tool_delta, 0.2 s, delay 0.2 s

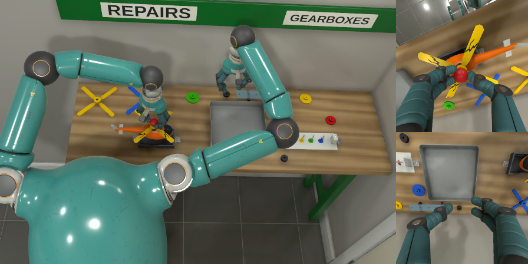R 193 1142 884, 0 100 0, -100 0 -9, 33, tips 0 -26 145, 12 25 146, -12 25 146. L -68 1222 785, 1 100 0, -92 0 40, 18, tips 0 17 144, 12 -17 146, -12 -17 146. Base. Camera 1342, 6 85 52, 100 -7 0

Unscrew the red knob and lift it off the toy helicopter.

R500500500500500500501t500500500i500500500m500500500 L499501499500500540508t500504500i500496500m500495500 B500500500
